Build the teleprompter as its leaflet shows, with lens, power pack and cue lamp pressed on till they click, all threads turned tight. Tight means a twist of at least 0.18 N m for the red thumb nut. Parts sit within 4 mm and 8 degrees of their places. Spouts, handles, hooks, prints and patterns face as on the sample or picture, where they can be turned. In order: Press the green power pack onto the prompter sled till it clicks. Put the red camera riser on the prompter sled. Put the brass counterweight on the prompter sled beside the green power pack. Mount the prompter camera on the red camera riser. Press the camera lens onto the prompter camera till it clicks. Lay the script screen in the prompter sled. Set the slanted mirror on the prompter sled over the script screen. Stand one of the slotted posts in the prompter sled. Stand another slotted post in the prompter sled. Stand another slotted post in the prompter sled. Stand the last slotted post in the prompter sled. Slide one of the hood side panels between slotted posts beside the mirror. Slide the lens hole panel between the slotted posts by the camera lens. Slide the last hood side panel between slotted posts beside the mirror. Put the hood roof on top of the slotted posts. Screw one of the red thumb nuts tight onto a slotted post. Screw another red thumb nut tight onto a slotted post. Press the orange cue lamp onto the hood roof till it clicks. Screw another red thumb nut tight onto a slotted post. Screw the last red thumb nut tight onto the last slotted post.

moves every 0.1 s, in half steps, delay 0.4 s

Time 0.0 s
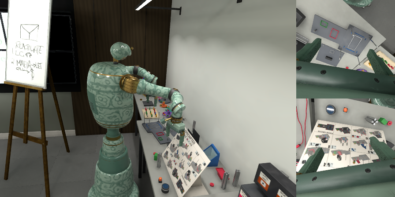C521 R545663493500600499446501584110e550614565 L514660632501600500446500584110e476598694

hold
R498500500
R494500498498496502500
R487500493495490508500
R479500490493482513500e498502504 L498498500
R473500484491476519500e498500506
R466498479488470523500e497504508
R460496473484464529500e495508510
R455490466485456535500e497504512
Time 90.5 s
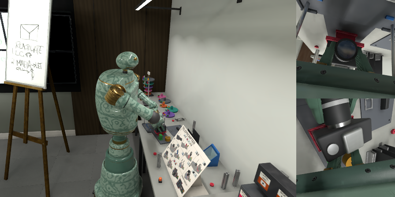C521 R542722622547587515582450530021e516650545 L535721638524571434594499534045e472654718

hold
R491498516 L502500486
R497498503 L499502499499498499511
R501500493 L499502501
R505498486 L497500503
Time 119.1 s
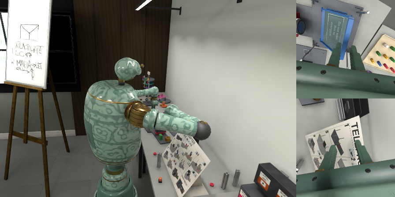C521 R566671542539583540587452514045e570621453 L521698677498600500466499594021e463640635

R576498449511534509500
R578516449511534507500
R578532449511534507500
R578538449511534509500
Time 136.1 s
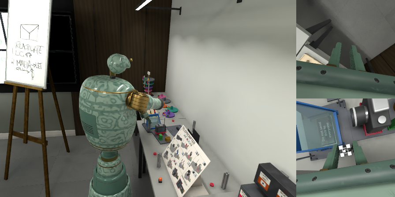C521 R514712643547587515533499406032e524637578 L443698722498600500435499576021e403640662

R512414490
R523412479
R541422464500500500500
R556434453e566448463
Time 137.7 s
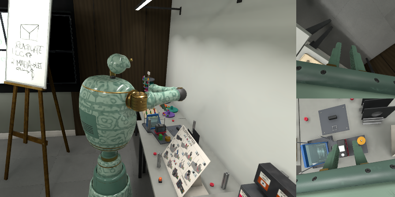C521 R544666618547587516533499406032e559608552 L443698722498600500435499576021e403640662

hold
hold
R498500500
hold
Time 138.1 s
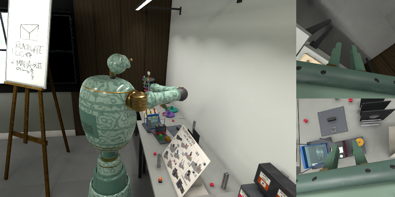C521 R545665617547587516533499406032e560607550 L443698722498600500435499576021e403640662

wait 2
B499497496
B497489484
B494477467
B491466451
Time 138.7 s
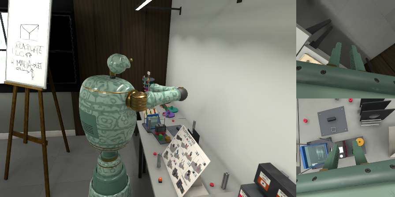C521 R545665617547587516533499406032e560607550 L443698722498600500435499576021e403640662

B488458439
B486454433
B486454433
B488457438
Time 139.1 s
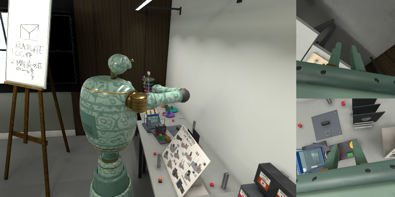C521 R555665601549587511525499403032e565606532 L463698714499600499442500582021e418640657

B490464447
B493474462
B496486479
hold
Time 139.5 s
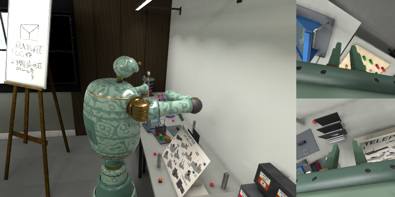C521 R574665564549587503508499400032e570607501 L502698691498600500457499590021e444640646

hold
hold
hold
hold
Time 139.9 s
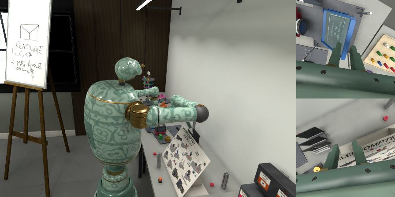C521 R581665542549587499499500400032e571607475 L521697676498600501466499594021e463640634

hold
hold
L501500480500502500500
L502498455500506500523
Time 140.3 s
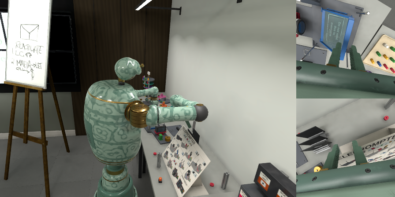C521 R580665543550587499499499400032e571607475 L521698676498600500466499594021e463640634

L501498433500510500500
L501500415500512500500
L503500401500514500500
L506500392498516500500
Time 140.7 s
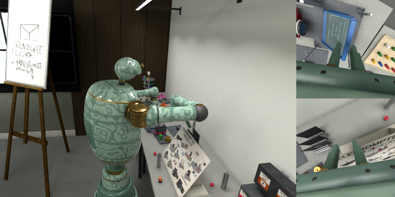C521 R580665544550587499499499400032e571607475 L521698674498600500467499594023e462641634

L506500390498516500500
L503500389498516500500
L503500389498516500500
L505500388498516500500
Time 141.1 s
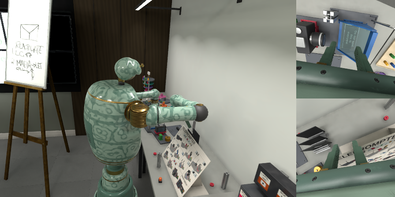C521 R580665544550587499499499400032e571607475 L522698656499600501476498597044e454646634

L505500388498516500500
L505500388498516500500
L505500388498516500500e525518478
L506500390498516500500e529520476
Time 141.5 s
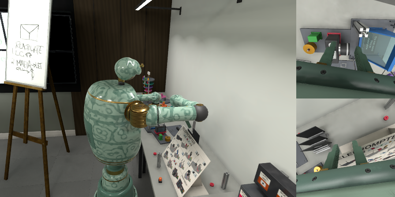C521 R580665544550587498499499400032e571607475 L523698630499600501489499599044e452650632

L504500391500516500500e535518473
L506500390500516500500
L506498390498516500500
L506498392498516498500
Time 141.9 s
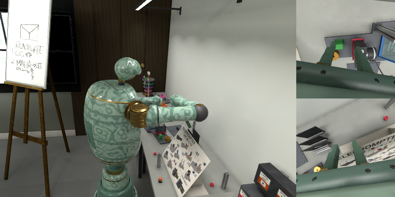C521 R580665544550587499499499400032e571607475 L524699607499600501500499600044e457654628

L504500391500516498500e549516457
L504500391500516500500e552516449
L506500390498516500500e553512445
L506498392498516500500e551508443
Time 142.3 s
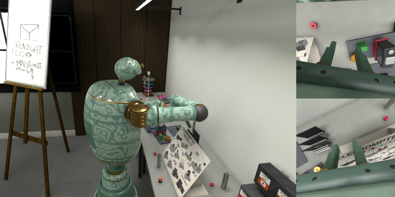C521 R580665544550587498499499400032e571607475 L525699586499600501510499599044e463656624

L504500391500516500500e552508435
L504500393500516498500e549506431
L504500391500516498500e545506425
L504498393498516500500e542504422
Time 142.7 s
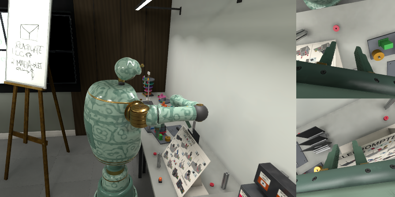C521 R580665543550587499499499400032e571606475 L527699563500600501522499598044e474658614

L503502401498516500500e532504423
L503506413498514498500e523506428
L501514433500510498500e508510442
L500520458e499514460
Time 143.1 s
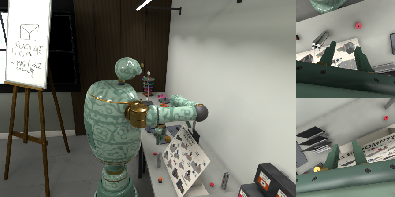C521 R580665543550587498499499400032e571607475 L528699538500600501535499594044e487660595

L501514480498502500500
hold
hold
hold
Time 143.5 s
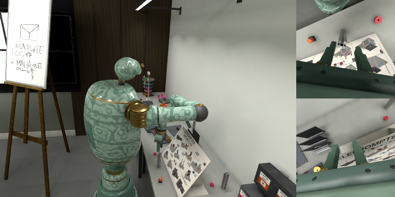C521 R580665543550587499499499400032e571607475 L528701524500600501541499591044e490661584

L500514500
L500530500
L500544500502500498500
L500546500
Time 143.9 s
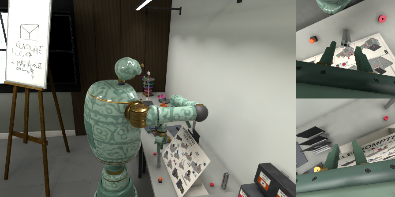C521 R580665544550587499499499400032e571607475 L529703522500600500542500591044e490662581

L500540498
L500528500
L500516500
hold
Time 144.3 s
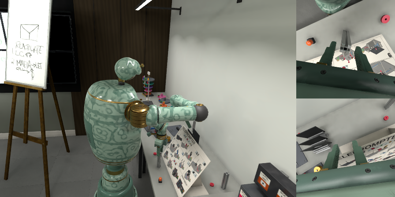C521 R580665543550587499499499400032e571607475 L529710522501600501542499591044e487664580

hold
hold
L498498498500500500484
L498498498498500500460
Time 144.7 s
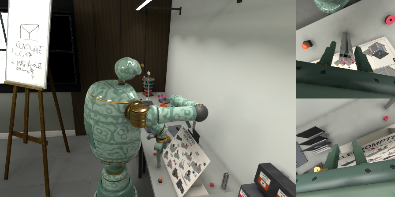C521 R580665543550587499499499400032e571607475 L529715522501600501542499591044e485667579

L500498498498500500464
L500500500
hold
L500496500
L500480500
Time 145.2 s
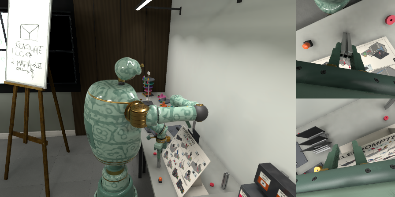C521 R580665543550587499499499400032e571607475 L529715522501600500542500591022e485667579

L500458502
L497436510502502500500
L495424525500504502500e524470531
L489434554500508502500e511472555
L485450583500512502500e494476579
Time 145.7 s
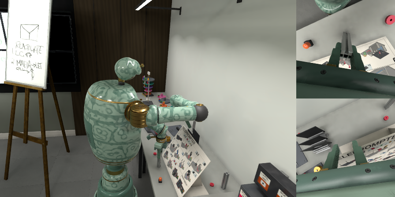C521 R580665543550587499499499400032e571607475 L529713522501600500542500591022e485667579

L481464599500514500500e482478589
L481470601500516500500e471480589
L481472601502516502500e465478585
L479472602502514502500e460478580
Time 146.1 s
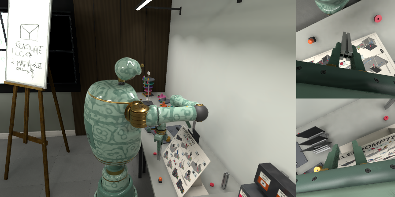C521 R580665543550587499499499400032e571607475 L528699530501600500546500589022e488660591

L479472604500514502500e454478577
L482472605500516500500e449478573
L481472603502516500500e446476568
L479472604502514500500
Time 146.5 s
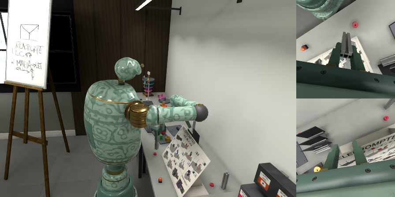C521 R580665544550587499499499400032e571607475 L524692551501600500555499583022e481656609

L479472604500514502500e442462564
L481472603500516502500
L481470603502516500500
L481470601502514500500
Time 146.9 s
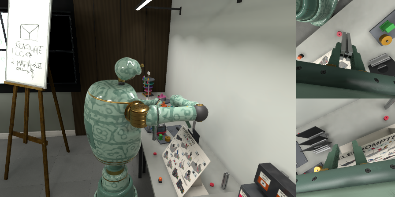C521 R580665544550587499499499400032e571607475 L520687570501600500563499578022e472653620

L481472601500514500500
L481472601500514500500e445482525
L479472602502514500500e448486519
L481472599502516500500
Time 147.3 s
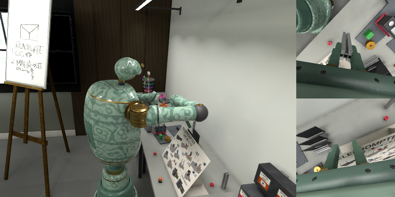C521 R580665544550587499499499400032e571607475 L516681592501600500571500570022e460646632

L481472601502516500500
L481472599500514502500
L481474599500514500500e468470514
L481476601502514500500e473476512
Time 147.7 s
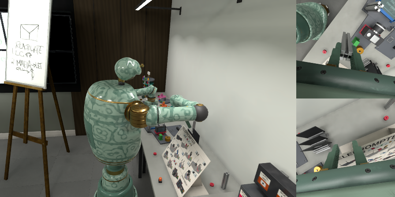C521 R580665544550587499499499400032e571607475 L512675613501600500578500562022e447642638

L479480604502516500500e481488507
L481486601502516500500e487488506
L481488603502516500500e493486505
L481490603502514500500
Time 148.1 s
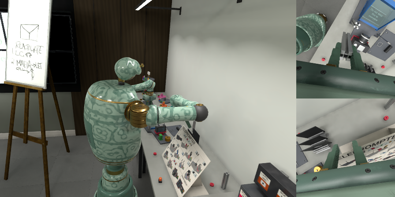C521 R580665544550587499499499400032e571607475 L508670634500600499585500553022e439636641

L482494595502514500500
L485502583502512500500
L490514558502508500500
L494524533502506500500
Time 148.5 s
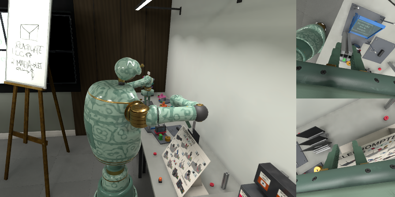C521 R580665544550587499499499400032e571607475 L504666656500600500590500543022e436633643

L496518515
hold
L500500500
hold
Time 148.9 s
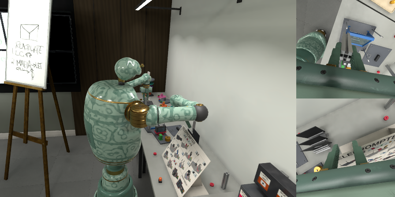C521 R580665544550587499499499400032e571607475 L501668675500600500594500535022e440635642

L500504498
L500524498
L498542498500500502500
L498536498
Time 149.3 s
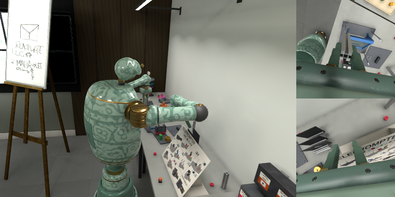C521 R580665544550587499499499400032e571607475 L500669676500600500594500534022e440636642

L500520498
L500510498
L500506498
L500504500
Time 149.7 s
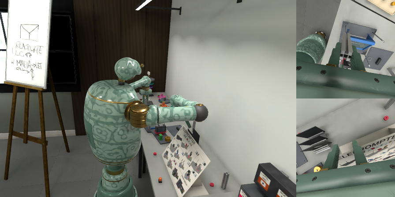C521 R580665544550587499499499400032e571607475 L500674676499600500594500534022e440638641

L500506500
hold
L498500498
hold
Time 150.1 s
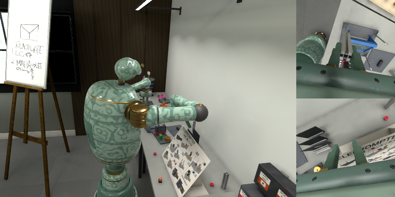C521 R580665544550587499499499400032e571607475 L500678676499600501594501534022e440640640

hold
L500518500
L500538500e504526487
L500558498e504536481
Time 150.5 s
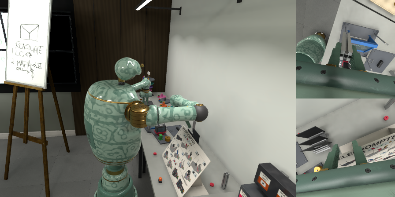C521 R580665544550587499499499400032e571607475 L500679676499600501594501534022e440641640

L498570498
L498576498
L500574500
L500566500
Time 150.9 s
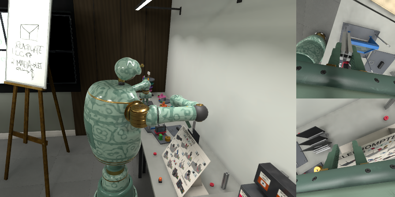C521 R580665544550587499499499400032e571607475 L500683676499600500594501534022e440643639

L500556498
L500542498
L498530498
L500518500
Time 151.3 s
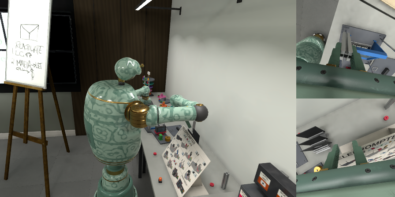C521 R580665544550587499499499400032e571607475 L500699676499600500594501534022e441650635

L500512500
L500508500
L500508498
L500504498
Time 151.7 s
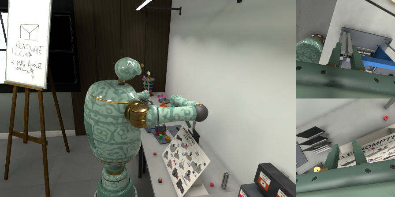C521 R580665544550587499499499400032e571607475 L500708676499600500594501534022e442653633

hold
hold
R508500487502506502500 L500502498500500500510
R518502471505514505512 L500498498
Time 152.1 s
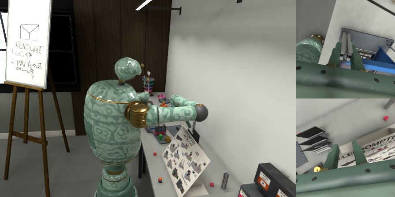C521 R580665544550587499499499400032e571607475 L500711676499600501594501534022e443654632

R530504456505522509500 L500486498
R537508445508526511500 L500466500
R544518438508530511500 L498446502
R547528431508534511500 L498436500
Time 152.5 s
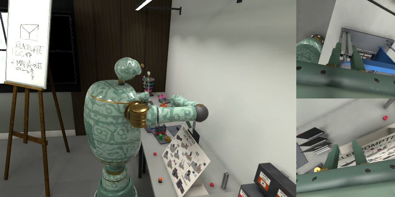C521 R581665542549587498496500400032e571607474 L500711676499600500594501534032e443654632

R547534431510534513500 L500446498
R547538431510534513500 L500460500
R547540431510534513500 L500478500
R548540433508534513500
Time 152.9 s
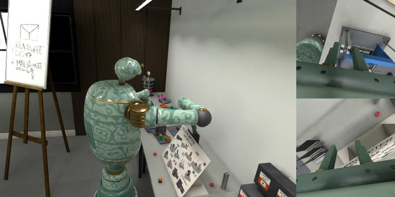C521 R590668530541591494476504403044e572608464 L500703676499600501594500534032e442652633

R548540433508534513500
R548538433510534513500
R548538433510534513500
R548538433510534511500
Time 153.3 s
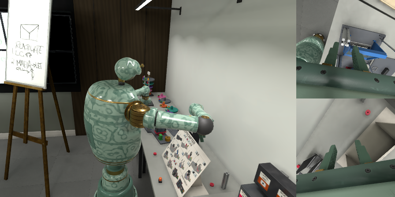C521 R600676515530595491451507413044e571613451 L500696676499600501594500534032e441649635

R548540433510534511500
R546540433510534513500
R548540433508534513500
R548538435508534511500
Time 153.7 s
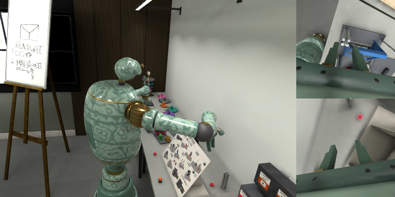C521 R611686500517598492428506431044e568618442 L500696676499600501594501534032e441649635

R543538442510532511500
R538538449507528509500
R527536462505520505500
R517532476503512504500
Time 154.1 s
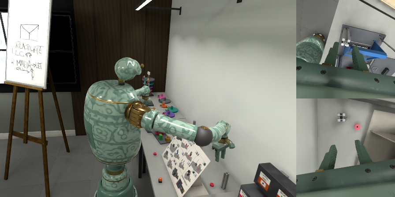C521 R620694487507600494414503448044e567621440 L500696676499600501594501534032e441649635

R509520489
hold
hold
hold
